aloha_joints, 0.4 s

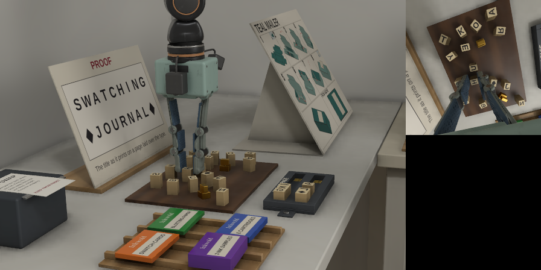R joints 4 47 31 89 -29 52 -59, 562 155 43, 0 -1 -100, -100 -10 0, 22. Torso joints 317. Camera -37 1144 377, 49 -84 -24, -87 -49 -3
[0.073, 0.823, 0.535, 1.551, -0.505, 0.907, -1.032, 0.16, 0.317]

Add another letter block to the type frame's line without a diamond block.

[0.081, 0.824, 0.540, 1.552, -0.500, 0.904, -1.039, 0.07, 0.317]
